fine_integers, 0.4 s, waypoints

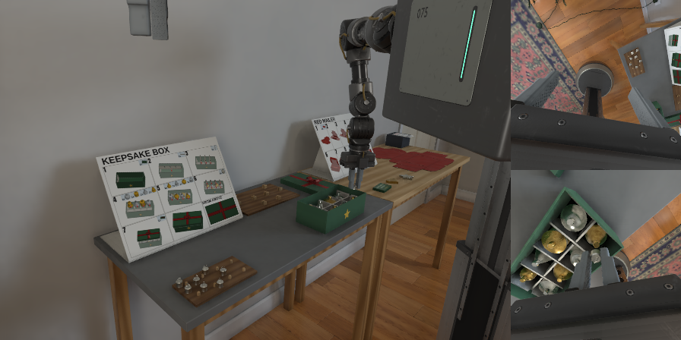R 15 -570 109, 0 0 -100, -99 -13 0, 16. L 570 118 574, 1 0 -100, 0 -100 0, 110. Base. Camera 484 586 546, -9 -95 -31, -100 9 3
1474,-57030,10904,23576,-20705,-5,1622,56995,11768,57372,31413,-25,106,11000,0,0,0

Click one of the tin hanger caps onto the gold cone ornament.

1338,-57090,7554,23574,-20705,-16,0,57008,11737,57364,31425,-26,103,11000,-5,12,3
